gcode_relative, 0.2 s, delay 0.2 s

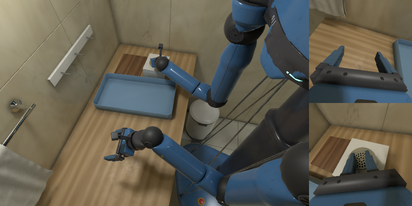R 345 -597 887, 14 -80 -59, -99 -17 0, 30. L 549 -1 981, 77 -14 -62, -17 -99 0, 94. Base. Camera 355 283 1700, 1 -56 -83, -100 3 -4

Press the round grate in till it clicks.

T1 G91 G1 X-0.3 Y0.1 Z-7.5
